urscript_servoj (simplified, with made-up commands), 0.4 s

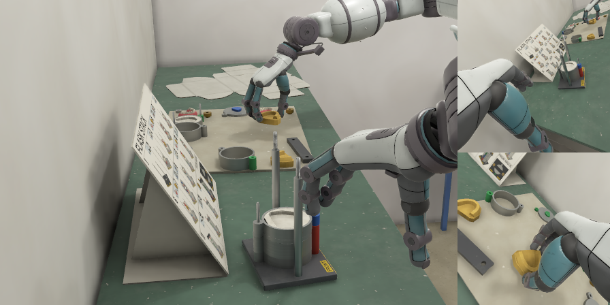R joints 132 98 -116 114 88 -44 -8, 567 -532 80, 1 0 -100, 92 39 1, 51, tips 22 22 153, 30 94 155, 5 93 154. L joints 82 99 -53 107 134 -60 -46, 551 501 262, 3 -23 -97, -66 73 -19, 119, tips 22 14 152, 30 -130 154, 6 -130 154. Torso joints 451. Base. Camera 734 1163 620, -3 -93 -36, -100 4 -4
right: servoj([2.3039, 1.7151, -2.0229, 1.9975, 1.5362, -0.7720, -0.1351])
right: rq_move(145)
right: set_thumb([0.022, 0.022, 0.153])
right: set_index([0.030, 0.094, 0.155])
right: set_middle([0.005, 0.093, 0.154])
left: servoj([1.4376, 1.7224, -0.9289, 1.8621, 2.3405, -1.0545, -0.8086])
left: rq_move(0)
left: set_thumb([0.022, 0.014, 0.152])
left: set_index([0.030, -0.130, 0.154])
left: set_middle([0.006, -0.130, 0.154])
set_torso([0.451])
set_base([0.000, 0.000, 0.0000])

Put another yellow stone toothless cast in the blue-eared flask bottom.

right: servoj([2.3047, 1.6839, -1.9271, 2.1202, 1.4212, -0.8661, 0.1230])
right: rq_move(177)
right: set_thumb([0.023, 0.038, 0.151])
right: set_index([0.029, 0.081, 0.153])
right: set_middle([0.006, 0.089, 0.153])
left: servoj([1.4373, 1.7215, -0.9291, 1.8609, 2.3403, -1.0549, -0.8091])
